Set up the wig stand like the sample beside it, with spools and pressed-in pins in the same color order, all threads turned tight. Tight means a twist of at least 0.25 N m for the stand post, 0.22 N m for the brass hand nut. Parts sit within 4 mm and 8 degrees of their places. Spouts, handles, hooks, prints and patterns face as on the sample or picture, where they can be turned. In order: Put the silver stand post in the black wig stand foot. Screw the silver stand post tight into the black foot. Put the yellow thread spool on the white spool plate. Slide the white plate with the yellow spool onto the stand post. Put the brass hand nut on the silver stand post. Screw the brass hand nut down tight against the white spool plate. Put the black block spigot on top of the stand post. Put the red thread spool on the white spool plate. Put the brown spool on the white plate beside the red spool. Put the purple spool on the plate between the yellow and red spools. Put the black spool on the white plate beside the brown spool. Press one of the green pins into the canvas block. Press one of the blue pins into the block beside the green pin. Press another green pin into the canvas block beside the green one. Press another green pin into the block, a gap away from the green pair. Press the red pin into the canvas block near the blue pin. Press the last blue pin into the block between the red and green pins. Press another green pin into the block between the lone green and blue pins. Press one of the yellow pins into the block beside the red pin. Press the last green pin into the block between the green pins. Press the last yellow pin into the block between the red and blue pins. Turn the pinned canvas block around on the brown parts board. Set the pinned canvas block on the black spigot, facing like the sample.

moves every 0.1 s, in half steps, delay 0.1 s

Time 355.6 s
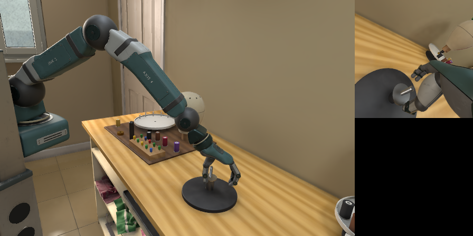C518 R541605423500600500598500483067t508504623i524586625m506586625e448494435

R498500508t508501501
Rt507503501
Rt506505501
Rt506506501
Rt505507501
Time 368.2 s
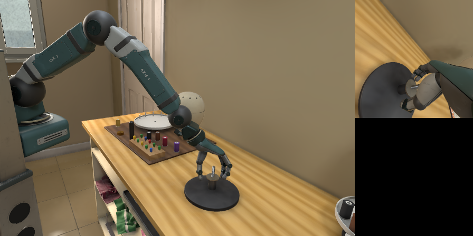C518 R537606429505597476598500519064t515507624i524586625m506586625e446490440

R500500500500500500500
hold
R500500500
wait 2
Rt500506500i500494500m500495500
hold
Rt500506500m500495500
Rt500505500i500495500m500495500
Rt500504500i500495500m500495500
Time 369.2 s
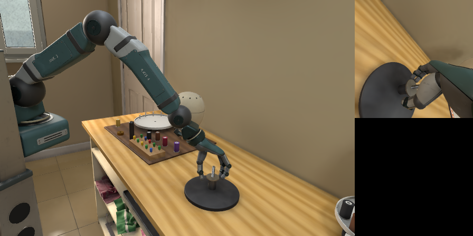C518 R537606429505597476598500519053t515513624i524580625m506581625e446490440

Rt500504500i500495500m500495500
Rt500504500i500495500m500495500
Rt500504500i500495500m500495500
Ri500496500m501500500
Rt500504500i500501500m500501500
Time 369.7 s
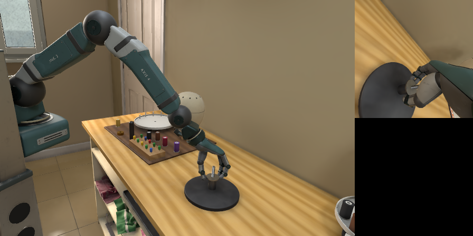C518 R537606429505597476598500519041t516518624i524573625m506575625e446490440

Rt499500500
Rt500512498i499493499m500492498
Rt502526494i498484497m500484496
Rt504537487i498479495m499480493
Ri498481495
Rt504537486i498480494m499480493
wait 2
R500498500504506499500
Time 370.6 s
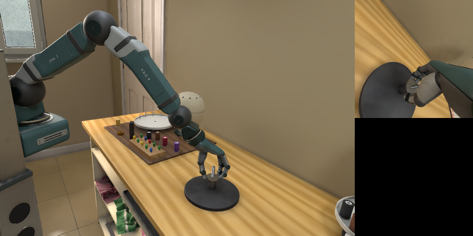C518 R537606429505597476598500519035t515522624i525571625m505573625e447490440

R503500499512514502500
R503500499516522501500
R501500496518526501500
R501500496519526500500
R501500496519526500500
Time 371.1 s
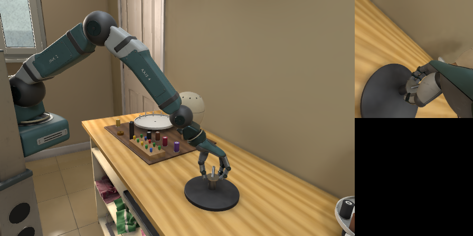C518 R537606429501599485600500507035t514522624i525571625m505573625e447491439

R499500496520526498500
R499500496520526498500
R499500496520526498500
R497502495518526497500
R497502495518526495500
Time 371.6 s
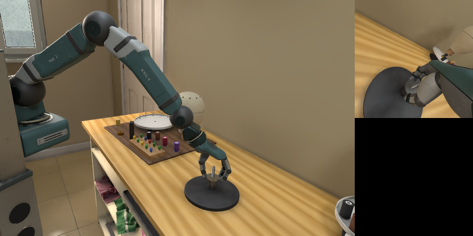C518 R537606429500600501599500484035t513522624i525571625m506573625e447491438

R497502495518528495500t508537486i496480494
R497502495516522496500
hold
R499500497503504499500
R499500497t510537486
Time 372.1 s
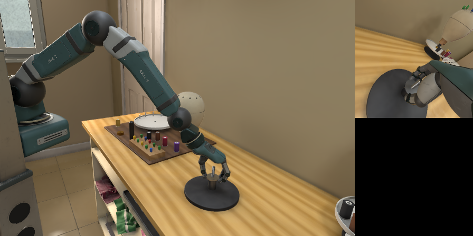C518 R537606429504599513594500467035t512522624i525571625m505573625e446491438

R499500497501502498500
hold
R497500495503508497500
R498494493511516493500
R498492493516524490500i497480494m501486495
R498492493518526489500
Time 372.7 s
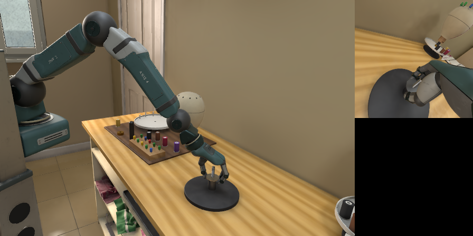C518 R537607429506598517592500462030t516525624i525570625m505569624e447491437

R498492493515522492500
hold
hold
hold
Rt506526491i497484495m499489496
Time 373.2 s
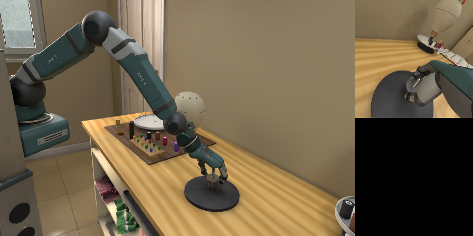C518 R537607429514596525586501450029t514525623i525570625m507569624e446491437

R497490497t502509498i499495499m500496499
R497488497t500499500i500501500m500501500
R497488497498500499500t500497500i500503500m500503500
R499490497492490500500t500496500i500504500m500504500
R498490499483480501500t501488500i499511499m500512499
R500494500480474504500t502487500i499511499m501512499
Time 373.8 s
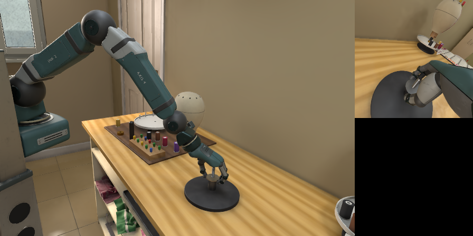C518 R537606429513596523588499452038t514521624i525574626m506574626e446490437

R497500501477472506500t502491500i499506500m500510499
R499502502478472504500t501498500i499500500m500501500
R499500504480472504500m500497501
R501500504480474504500
R501500504480472504500
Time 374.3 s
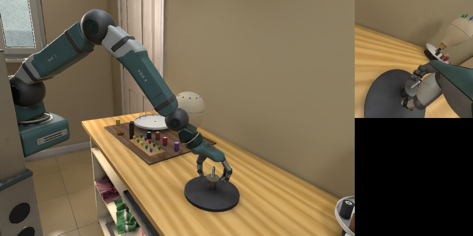C518 R537605428506600507597496475057t515511624i524582625m506584625e446490438

R501502503480472504500
R499500502480472504500
R499500504480472504500
R499500504480472504500
R499500502480472502500
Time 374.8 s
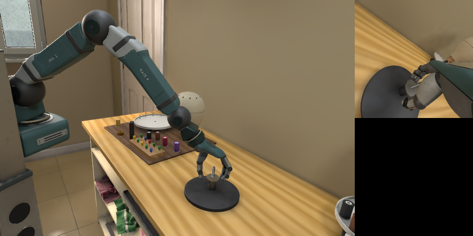C518 R537606429503599489600497500055t515511624i524582625m507582626e446490439

R499500502480474502500
R499500502487484502500
R499500502496494501500
hold
hold
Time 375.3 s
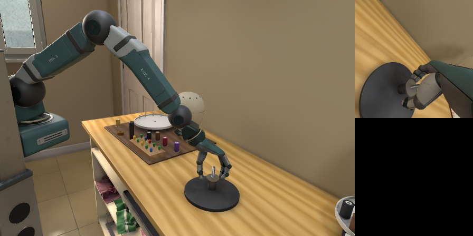C518 R537606428504597477598500518055t515511624i524582625m507582626e446490440

hold
Rt500505501i500495501m500495500
hold
Rt500505500i500495500m500495499
Rt500504500i500494500m500494500
Rt500504500i500494500m500495500
Rt500504500i500495500m499500500
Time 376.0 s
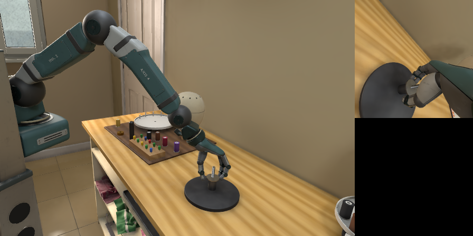C518 R537606429504597477598500517044t516517624i524576626m507576625e446490440

Rt500504500i500500499m500501500
Rt500505500
Rt500512498i499491499m500491498
Rt502525493i498482497m499484495
Rt503536486i497477494m499479492
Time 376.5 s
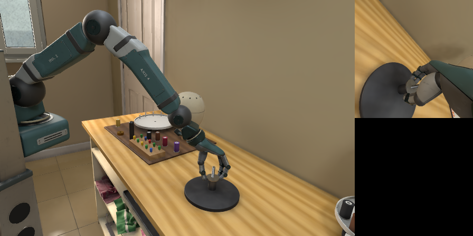C518 R537606429504597477598500517038t516522625i524573626m506575626e446490440

Rm499480493
Rt503537486i497478493m500479493
Rt503536486
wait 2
R501498498504506499500
R501498496513518500500
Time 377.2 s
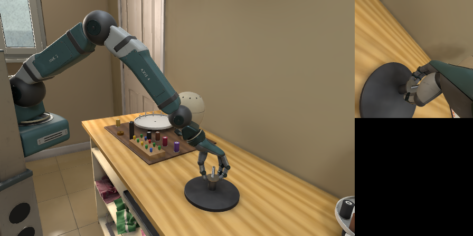C518 R537606429504597477599500517035t516523624i524571625m507574625e446490440

R501496496518526501500
R501496496521528500500
R500498494521530500500
R500498494521530498500t508537486i497480494
R499498491521530498500
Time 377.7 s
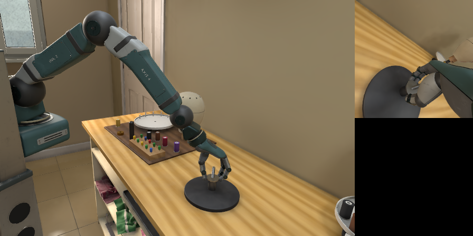C518 R537606429500600493600500495035t509522624i525570625m507574625e447491439

R498498493521530498500t513538486
R498498493517524499500
R498498493509514499500t517538485
hold
Rt518538485
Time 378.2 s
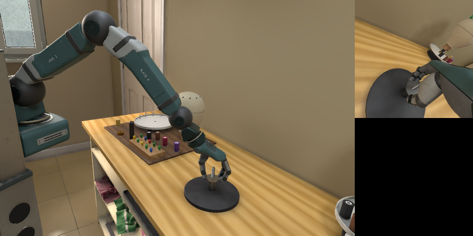C518 R537606429502600505597500478034t507522623i525569625m508574625e446491438

hold
Rt518538485
hold
R498498493
hold
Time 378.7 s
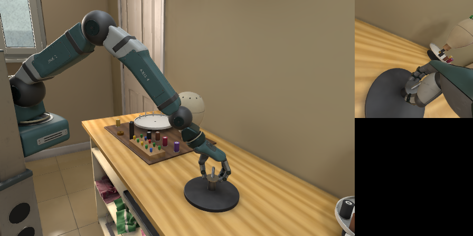C518 R537606428502600505598500478035t512522624i525570626m507574625e446491438

Rt515539484i496480493m498479493
hold
hold
R497498495509512499500
R498498493514522496500
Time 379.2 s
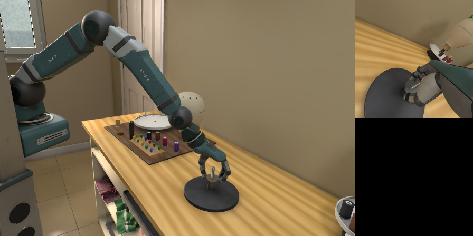C518 R537606428502600505597500477035t516522624i525570626m506573625e446490438

R496498492518526495500
R496498492516524495500
R496498492511516497500t502534486i496480493
Rt491525490i497482495m500480493
Rt491509497i499488497m500486495
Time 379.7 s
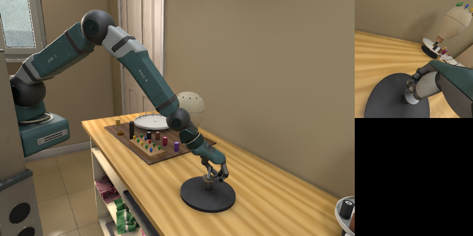C518 R537606428507598516592500461000t528551614i522557622m505561622e446490437

Rt493510497m500488496
Rt494513495i499487495m500488496
R498496499500500500500t496511496i498488496m500489496
R499492504t493495502i500500499m500500499
R501490509t490474507i501516502m501516502
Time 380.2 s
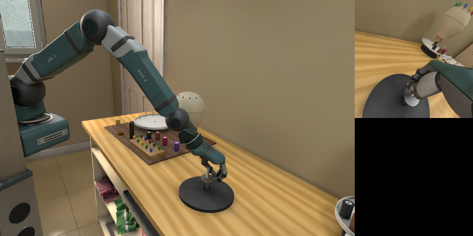C518 R537605428508598516592499461000t525550617i522556624m506558623e446490437

R503486511t490466507i501519502m501521502
R500488508499498502500t491463505i501522501m501521502
R498498508t494466501
R496502505t496475499
R494502505500500500500t499490499i500503500m500501500
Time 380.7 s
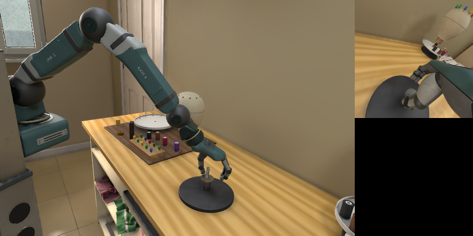C518 R537603429507598517592500462057t514508624i524580625m507581625e445489438

R493498502t501505501
R492498504t502510501
R492500504t502509501
R492500504
R492500504
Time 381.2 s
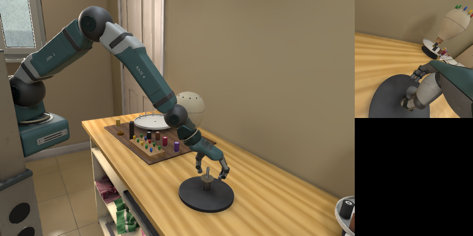C518 R535603430507598517592500462056t515511624i524582625m507582625e444488438

R492500504
R495500503497496501500
R496500499489486501500
R499500497482478503500
R497502495480476502500
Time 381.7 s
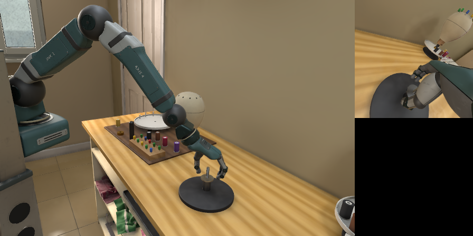C518 R534603430506599512595499468055t515512624i524582625m507582625e444487438

R497502495480476504500
R497502495480474504500
R497500497480474504500
R497502497480476502500
R497502495480476502500
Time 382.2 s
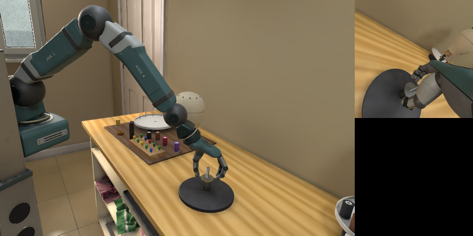C518 R533604428501600496600498490055t515512624i524582625m507582625e444487438

R497502495480474502500
R499504497484478504500
R498508499491488501500
R501510498
hold
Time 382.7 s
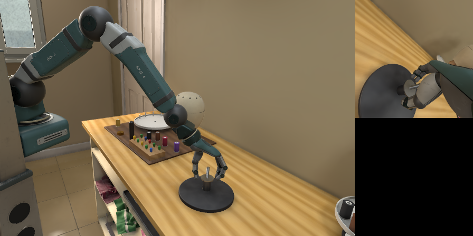C518 R533605427501599483600500507055t515512624i524582625m507582625e444488439

R500502500
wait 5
R499502502
hold
hold
hold
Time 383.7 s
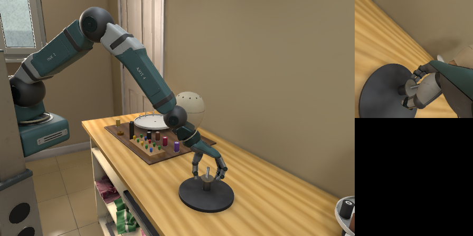C518 R533606427501599483600500507055t515512624i524582625m507582625e445488439

R498500499t500504500i500495500m500495500
R496500501
Rt500504500i500495500m500495500
Rt500504500i500495500m500495500
Rt500504500i500495500m500495500
Rt500504500i500495500m499500500
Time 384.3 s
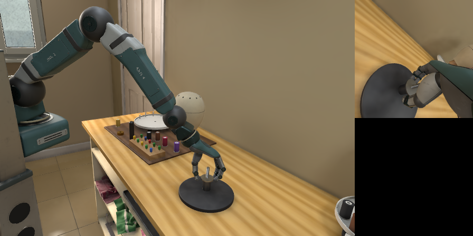C518 R532606427501599483600500507044t516517624i524575625m507576625e445488439

Rt500504500i500501500m500501500
Rt500504500i500501500
R498504499502504501500t500504500
R501508498506508502500t500504499i500497499m500497499
R501506498510514501500t501516496i499490498m500490497
R501502498513518500500t502528492i499485497m499485496
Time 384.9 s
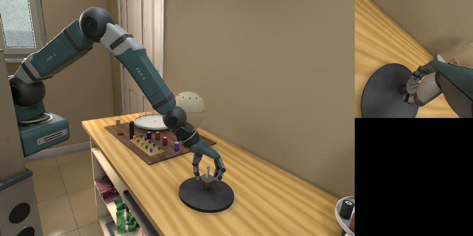C518 R532607427500599485600500505039t516521624i524575625m507576625e445489438

R501500496517524499500t503530490i498485497m499485496
R501498496520528498500t504530489i498485496m499485495
R502496494520530496500t505530489i498484496m500486495
R502496494521532494500m500487496
R500496492521532494500t508528490
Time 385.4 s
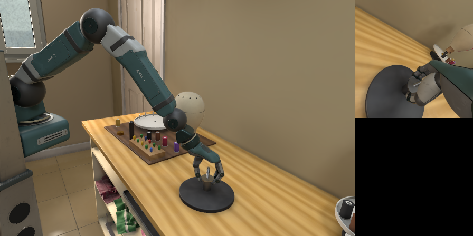C518 R532608427500600500599500484027t512528623i524570624m506570624e445489438

R498496493519528493500t509528490
R498494493512518495500
hold
R497494495t510528490
hold
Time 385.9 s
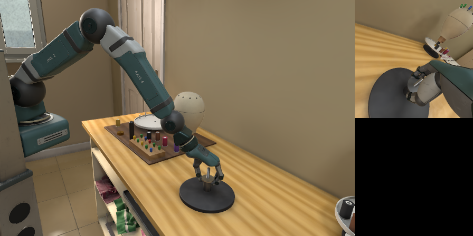C518 R532608427505599513594499466026t511528623i525569625m507569624e445489437

R497496497502504501500t511530488i496483495m499486495
R499498497509514497500t511532487i496482495m499485495
R497502497516522495500i496481494
R495504494519528491500
R495504494519528491500
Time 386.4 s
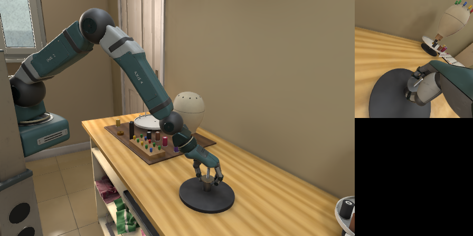C518 R532608427509598517591499459025t513529623i525568625m506569623e445489436

R495504494514518496500
R497502497506508500500
hold
Rt511532486m500487497
Rt509525491i497487496m500490498
Rt503509498i499495499m500496500
R498500499t500499500i500501500m500501500
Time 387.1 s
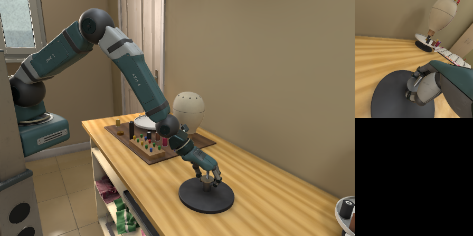C518 R532609427516596524586499448025t514528623i525568625m506568623e445489436

Rt500497500i500503500m500503500
Rt500495500i499504500m500504500
R498500499502502501500t501482500i500515500m500516501
Rt502482501i499517500m500517502
Rt502487501i499511500m500510502
Rt501496501i499502500m500501501
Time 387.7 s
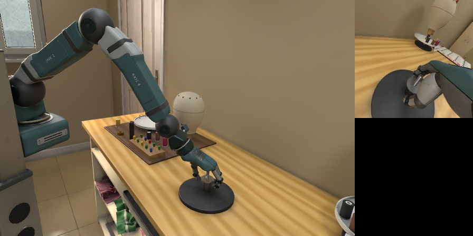C518 R532609427516596525585500447054t514514624i525582625m506583624e445489436

hold
hold
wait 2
R500498500
hold
R500498500
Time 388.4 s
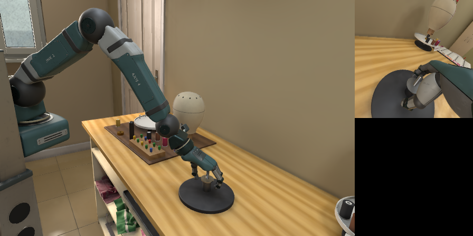C518 R532609427516596525585500447060t515510625i524584625m506584625e445489436

R500498500
hold
R500498500
hold
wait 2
R500478500
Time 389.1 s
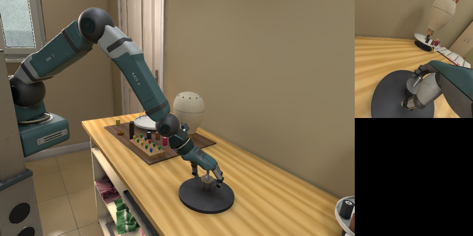C518 R532608427515596525585500447060t515510625i524584625m506584625e445489436

R500454500
R500426500
R496414505
R482420524499494502500
R464438548497488501500
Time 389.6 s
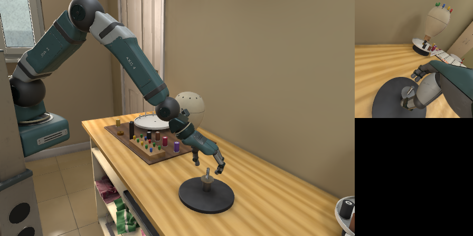C518 R532593427516596525585500448060t515510625i524584625m506584625e438481437

R448466572496482501500
R440486586496480501500
R436498593495476503500
R435500595495476503500
R435500595495474503500
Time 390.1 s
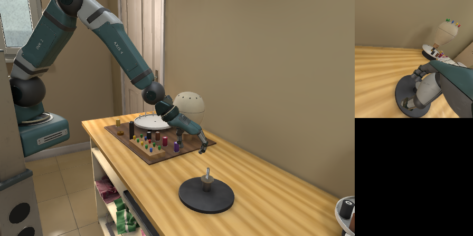C518 R517587446511597523593499463060t515510625i524584625m506584625e427471445

R434500597495474503500
R434500597495472503500
R434500597496472501500
R434500597496472501500
R433500596496470501500
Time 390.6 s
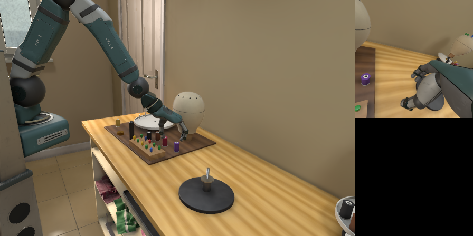C518 R500587470505598520599498486060t515510625i524584625m506584625e418465452

R434500597496468501500
R434500599496468501500
R434500599496466501500
R432500598496466501500
R432500598496466501500
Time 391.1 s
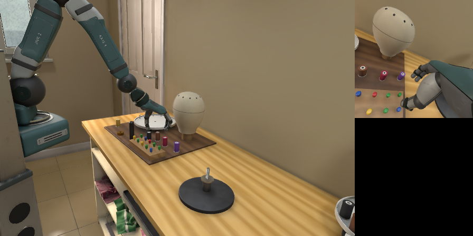C518 R483587493500599516599498515060t515510625i524584625m506584625e411462459

R432500598496466499500
R431502600496464499500
R429504600496464499500
R429506600496464499500
R431508600496464499500
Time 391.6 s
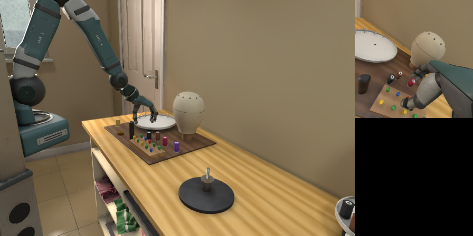C518 R466587516496599511589498545060t515510625i524584625m506584625e405462466

R431512600496464499500
R430516598496466499500
R428516597499466497500
R428516597499466497500
R430516598497466497500
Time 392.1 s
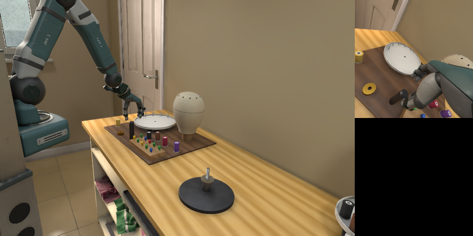C518 R449591539496600506571499570060t515510625i524584625m506584625e403464476

R430518598497468497500
R428518597499468497500
R426518597499470497500
R429518593499470497500
R433520588499472497500
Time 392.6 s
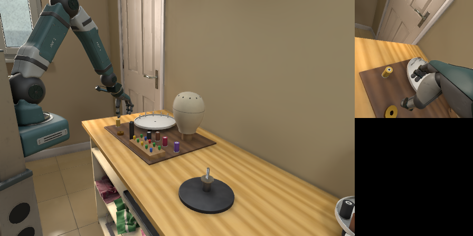C518 R432595563498600502549500587060t515510625i524584625m506584625e400469489

R442522578499478497500
R453526565499482497500
R469530541
R481532519500494500500
R491520508
